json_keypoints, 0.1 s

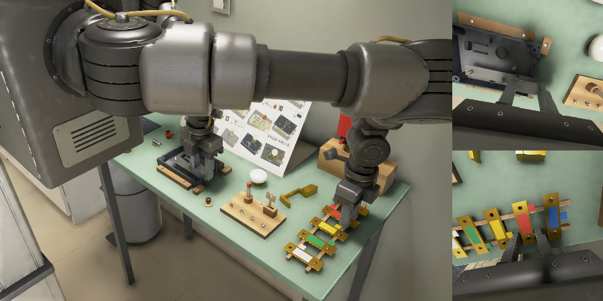R 486 -430 25, 0 0 -100, 100 0 0, 31. L 364 -68 42, 0 0 -100, 1 -100 0, 40. Base. Camera -173 -649 659, 60 56 -57, 68 -74 0
{"right": {"points": [486.1, -430.6, 144.6, 460.3, -430.4, 24.6, 511.6, -430.4, 24.6]}, "left": {"points": [364.4, -67.7, 162.4, 364.5, -97.4, 42.4, 364.2, -37.9, 42.4]}, "base": [0.0, 0.0, 0.000]}

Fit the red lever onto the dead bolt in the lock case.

{"right": {"points": [486.3, -430.9, 144.2, 476.0, -430.7, 24.2, 496.3, -430.7, 24.2]}, "left": {"points": [364.3, -68.0, 163.2, 364.3, -92.6, 43.2, 364.0, -42.9, 43.3]}, "base": [-0.1, 0.0, 0.000]}
